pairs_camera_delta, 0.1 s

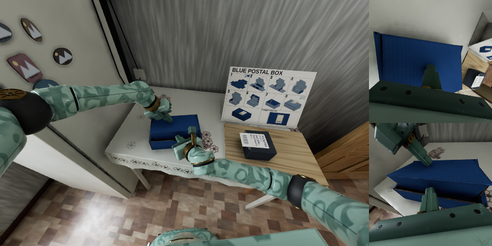R -28 69 594, -43 -27 86, 88 -35 32, 0. L -72 -16 640, 45 47 76, 89 -28 -35, 0. Base. Head -6 49. Camera 1335, 0 -66 -75

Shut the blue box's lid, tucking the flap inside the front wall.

R: position x=+19 y=+11 z=-31 rotation rx=+0.4 ry=+0.1 rz=+0.2 | L: position x=+0 y=+9 z=+6 rotation rx=-0.6 ry=-0.1 rz=+0.4
